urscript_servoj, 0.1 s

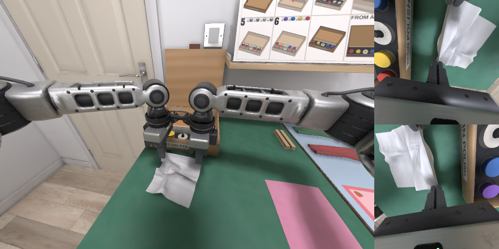R joints 95 19 -90 97 97 -91 -4, 408 -19 51, -3 0 -100, 99 -14 -3, 2. L joints 100 32 -97 101 100 -88 -30, 425 102 51, -4 1 -100, -99 15 4, 2. Torso joints 272. Base. Head 3 33. Camera 129 5 365, 84 4 -55, 5 -100 0
servoj([1.6645, 0.3234, -1.5729, 1.6909, 1.6951, -1.5914, -0.0621]) # right
rq_move(250) # right
servoj([1.7534, 0.5515, -1.6875, 1.7644, 1.7511, -1.5445, -0.5199]) # left
rq_move(250) # left
set_torso([0.272])
set_base([0.000, 0.000, 0.0000])
set_head([0.0511, 0.5773])

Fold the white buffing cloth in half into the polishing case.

servoj([1.6342, 0.3182, -1.5980, 1.6485, 1.6429, -1.5618, -0.1023]) # right
rq_move(244) # right
servoj([1.7142, 0.5364, -1.7028, 1.7224, 1.6930, -1.5006, -0.5461]) # left
rq_move(255) # left
set_base([0.000, 0.000, 0.0001])
set_head([0.0521, 0.5773])
